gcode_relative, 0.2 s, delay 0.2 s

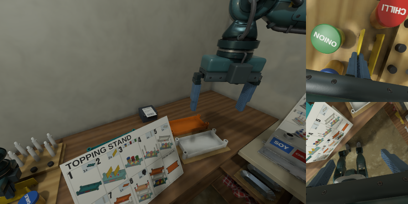R 383 -162 1264, 0 0 -100, 0 -100 0, 110. L 332 546 894, -8 16 -98, 90 44 -1, 3. Base. Camera 120 1 1432, 86 1 -51, 1 -100 0

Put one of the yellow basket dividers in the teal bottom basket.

T2 G91 G1 X25.2 Y-34.6 Z11.2 A-0.2 B-0.1 C-7.7 S0.0
